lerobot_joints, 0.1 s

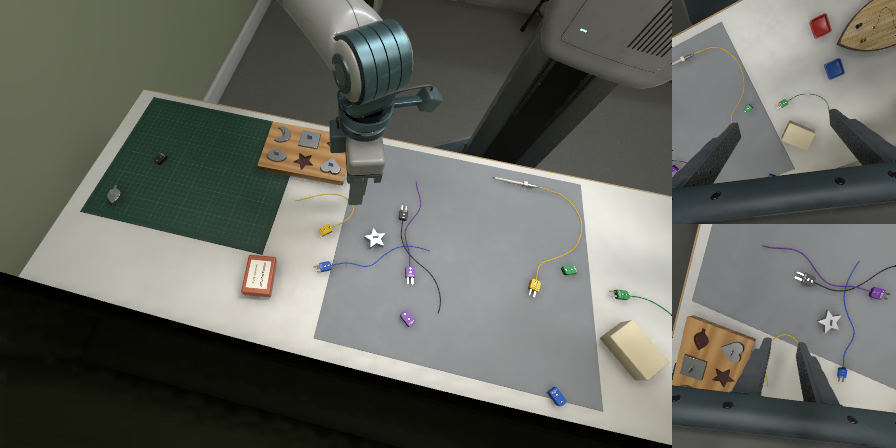R joints 87 53 -83 109 -90 95 -66, 571 -306 856, -1 0 -100, 85 52 -1, 36. L joints 84 42 -60 124 -78 115 -97, 480 205 970, 0 0 -100, 0 100 0, 128. Torso joints 586. Base. Camera 864 -199 1359, -38 -18 -91, -48 88 3
{"right_j1.pos": 86.8, "right_j2.pos": 53.3, "right_j3.pos": -83.3, "right_j4.pos": 108.8, "right_j5.pos": -90.1, "right_j6.pos": 94.6, "right_j7.pos": -66.2, "right_grip.pos": 28, "left_j1.pos": 84.4, "left_j2.pos": 41.7, "left_j3.pos": -59.5, "left_j4.pos": 123.6, "left_j5.pos": -78.2, "left_j6.pos": 114.5, "left_j7.pos": -96.7, "left_grip.pos": 100, "t1.pos": 586.4, "forward.pos": 0.0, "left.pos": 0.0, "turn_left.pos": 0.0}

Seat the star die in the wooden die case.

{"right_j1.pos": 86.9, "right_j2.pos": 44.5, "right_j3.pos": -83.4, "right_j4.pos": 102.8, "right_j5.pos": -91.1, "right_j6.pos": 94.5, "right_j7.pos": -68.5, "right_grip.pos": 28, "left_j1.pos": 84.5, "left_j2.pos": 41.7, "left_j3.pos": -59.5, "left_j4.pos": 123.6, "left_j5.pos": -78.1, "left_j6.pos": 114.5, "left_j7.pos": -96.7, "left_grip.pos": 100, "t1.pos": 586.2, "forward.pos": 0.0, "left.pos": 0.0, "turn_left.pos": 0.0}
